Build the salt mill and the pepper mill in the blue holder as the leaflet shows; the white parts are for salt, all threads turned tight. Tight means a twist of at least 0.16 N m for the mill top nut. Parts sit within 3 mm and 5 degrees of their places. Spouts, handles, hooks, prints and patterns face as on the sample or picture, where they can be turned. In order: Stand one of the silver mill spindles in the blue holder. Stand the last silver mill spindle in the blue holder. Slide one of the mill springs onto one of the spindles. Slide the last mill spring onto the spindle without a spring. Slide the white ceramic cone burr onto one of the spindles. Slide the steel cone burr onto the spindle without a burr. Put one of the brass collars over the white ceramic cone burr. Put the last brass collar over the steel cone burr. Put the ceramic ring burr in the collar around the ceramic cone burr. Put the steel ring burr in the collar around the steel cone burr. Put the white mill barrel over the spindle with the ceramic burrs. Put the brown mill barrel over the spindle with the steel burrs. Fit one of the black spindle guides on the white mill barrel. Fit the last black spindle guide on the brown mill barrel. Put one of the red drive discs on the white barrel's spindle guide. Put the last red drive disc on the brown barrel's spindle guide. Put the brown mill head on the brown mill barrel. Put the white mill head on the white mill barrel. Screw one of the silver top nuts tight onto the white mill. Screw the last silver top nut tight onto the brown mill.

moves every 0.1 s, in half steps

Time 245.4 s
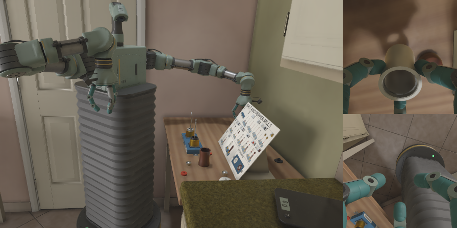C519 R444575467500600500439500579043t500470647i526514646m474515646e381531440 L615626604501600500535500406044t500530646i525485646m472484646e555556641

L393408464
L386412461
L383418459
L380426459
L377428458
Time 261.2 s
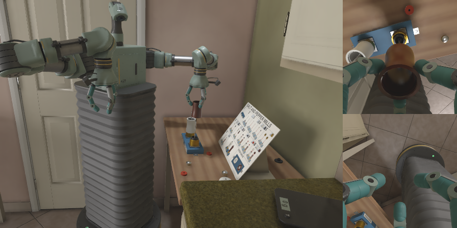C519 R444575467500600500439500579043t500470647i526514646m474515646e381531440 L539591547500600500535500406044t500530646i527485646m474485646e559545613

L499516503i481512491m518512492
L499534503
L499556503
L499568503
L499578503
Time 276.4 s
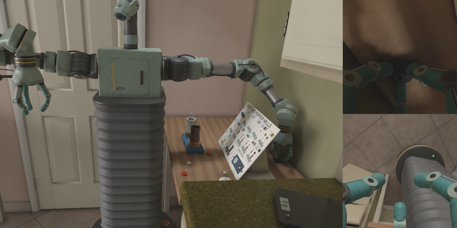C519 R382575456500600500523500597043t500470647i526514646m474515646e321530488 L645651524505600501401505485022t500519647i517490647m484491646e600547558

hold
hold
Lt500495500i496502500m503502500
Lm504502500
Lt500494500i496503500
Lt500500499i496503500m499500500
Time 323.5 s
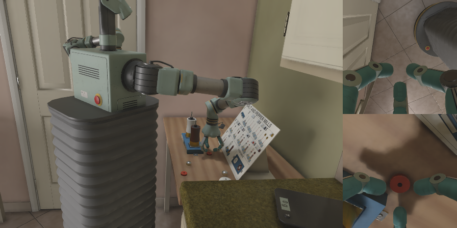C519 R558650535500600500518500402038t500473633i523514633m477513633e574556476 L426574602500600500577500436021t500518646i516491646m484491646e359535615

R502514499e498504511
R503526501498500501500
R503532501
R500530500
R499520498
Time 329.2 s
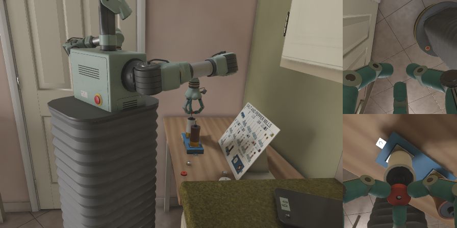C519 R536614576500600500518500402023t500479632i517509632m483509632e561536512 L426574603500600500577500436021t500518646i516491646m484491646e359535615

R501512497
R499514496
R499514496
R499512496
R501512497
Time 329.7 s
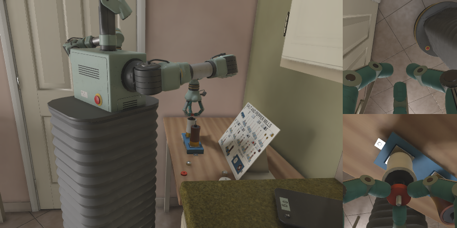C519 R536617575500600500518500402023t500479632i517509632m483509632e561538512 L426574603500600500577500436021t500518646i516491646m484491646e359535615

R501512497i493498497m506496496
R501512497
R501512497
R499512496
R499512496
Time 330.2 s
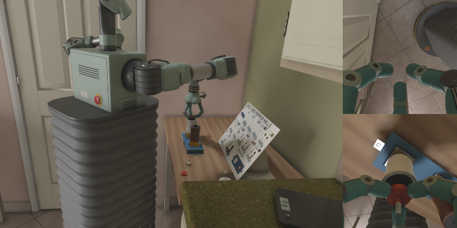C519 R536620576500600500518500402023t500479632i516509632m483509632e561540513 L426574603500600500577500436021t500518646i516491646m484491646e359535615

R499510496
hold
R501496497
R501496497
hold
hold
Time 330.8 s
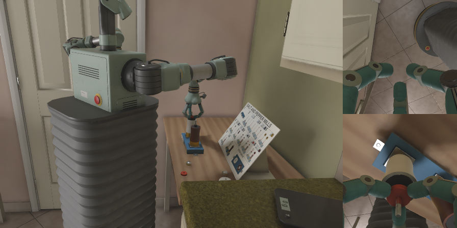C519 R536620576500600500518500402023t500479632i516509632m483509632e561540513 L426574603500600500577500436021t500518646i516491646m484491646e359535615

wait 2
Rt500503498i496498498m505498497 Lt500505500i504497500m495497500
Rt500501499i499499499m502499499 Lt500512500i510494500m490494500
Rt500499500i501500500m499500500
Rt500498500i502501500m498501500
Rt500496500i503502500m497502500
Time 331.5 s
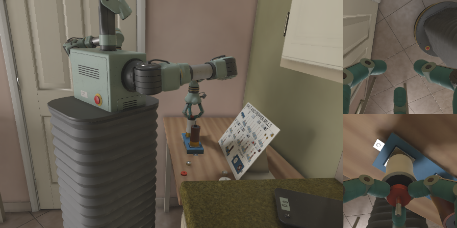C519 R536620576500600500518500402026t500478632i518510632m481509632e561540513 L426574603500600500577500436042t500530646i525485646m475486646e359535615

Rt500495500i504503500m496503500
Ri504503500m496503500
Rt500498501
Rt500500501
Rm500501501
R498492497 L502494499
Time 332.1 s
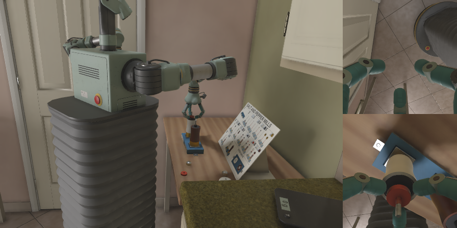C519 R536620576500600500518500402037t500473633i522513632m477513632e561540513 L426574603500600500577500436044t500530646i526485647m474485646e359535615

R498474497 L512482507
R499452496i501500501 L525472519
R499430491 L550466538
R496418481499498498500 L573470557
R488412457499496498500 L588478573
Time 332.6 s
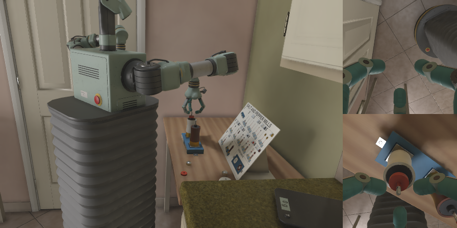C519 R535611575500600500518500402037t500473633i523513633m477513633e562534511 L432570608500600500577500436044t500530646i526485647m474485646e366532618

R482416435 L596488580
R474432416500496500500 L597498582
R472452410500496500500 L597504579
R476480422500496500500 L595512578
R482500445 L588518573
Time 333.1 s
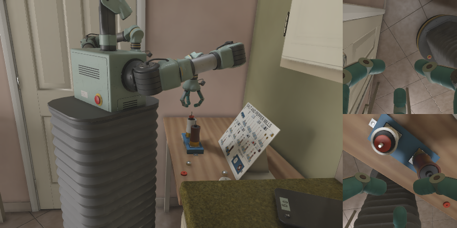C519 R531599560501600501521500402037t500473633i523513633m477513633e565525501 L452570625500600500577500436044t500530646i526485647m474485646e384529623

R490508471 L569524559
R495506486 L550526541
L526520524
hold
L502500499
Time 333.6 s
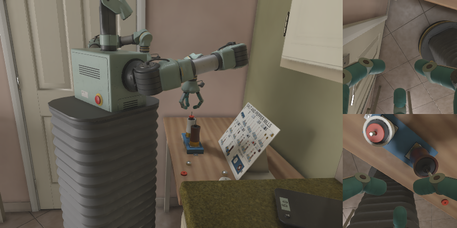C519 R530600557501600500522500402037t500473633i523513633m477513633e566526499 L462575634500600500577500436044t500530646i526485647m474485646e393530625

hold
hold
hold
hold
hold
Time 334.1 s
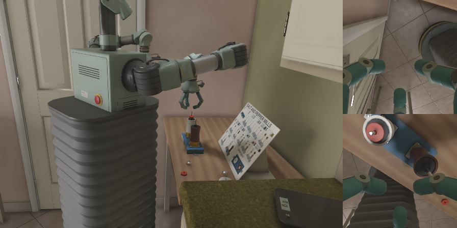C519 R530600557501600500522500402037t500473633i523513633m477513633e566526499 L462575634500600500577500436044t500530646i526485647m474485646e393530625

L504496495
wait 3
L499498496
hold
hold
B500500498
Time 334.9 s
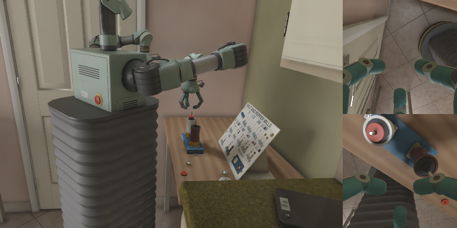C519 R530600557501600500522500402037t500473633i523513633m477513633e566526499 L462575634500600500577500436044t500530646i526485647m474485646e393530625

B501501489
B502503477
B503505463
B503507451
B504508441
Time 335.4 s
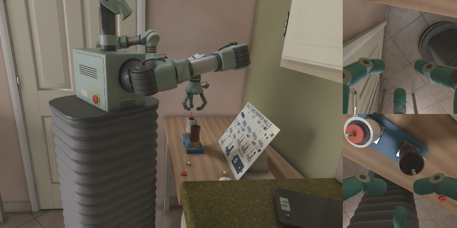C519 R535600549501600500512500401037t500473633i523513633m477513633e566526488 L476575633500600500570500429044t500530646i526485647m474485646e406530631

B505509433
B506510427
B506510423
B506510422
B506510423
